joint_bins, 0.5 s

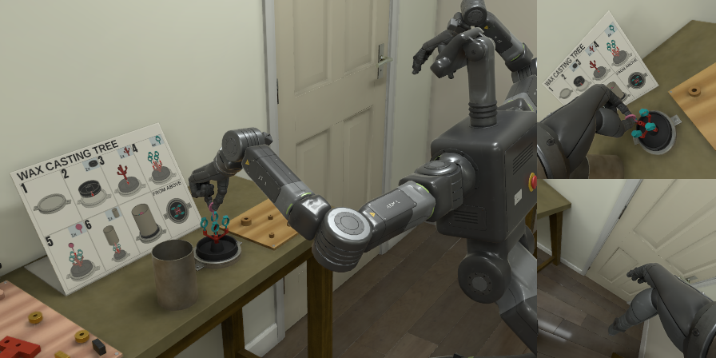R joints 156 79 -91 115 -78 105 -143, 345 -366 281, 0 0 -100, 100 0 0, 96, tips 15 -12 123, 21 106 124, 4 106 125, -13 107 122, -28 104 102. L joints 90 85 -58 98 83 -71 13, 500 487 135, 10 0 -99, -99 0 -10, 0, tips 15 -39 124, 16 -55 125, 7 -44 66, -10 -41 59, -22 -40 54. Torso joints 192. Base. Camera -438 1416 787, 58 -70 -41, -78 -62 -4

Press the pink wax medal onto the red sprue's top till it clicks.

128 128 128 128 128 128 128 255 128 128 128 128 128 128 128 128 128 128 128 128 128 128 128 127 129 128 129 128 129 128 0 128 128 128 128 128 128 128 128 128 128 128 128 128 128 128 128 128 128 128
